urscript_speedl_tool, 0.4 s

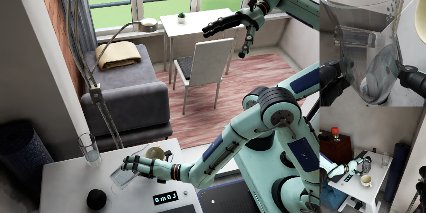R 242 528 804, -74 38 -55, -59 1 80, 152, tips 0 -92 177, 15 90 178, -15 90 178. L -112 905 483, -92 31 25, 34 93 12, 65, tips 0 45 176, 15 -41 178, -15 -44 178. Camera 1000, 0 74 67, 100 0 0

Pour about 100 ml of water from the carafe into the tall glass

speedl(in_tool([0.000, 0.000, 0.000, 0.00, 0.00, 0.00]), a=5) # right
rq_move(0) # right
set_thumb([0.000, 0.000, 0.000]) # right
set_index([0.000, 0.000, 0.000]) # right
set_middle([0.000, 0.000, 0.000]) # right
speedl(in_tool([-0.001, 0.001, 0.002, 0.08, -0.02, 0.10]), a=5) # left
rq_move(171) # left
set_thumb([0.000, 0.000, 0.000]) # left
set_index([0.000, 0.000, 0.000]) # left
set_middle([0.000, 0.000, 0.000]) # left
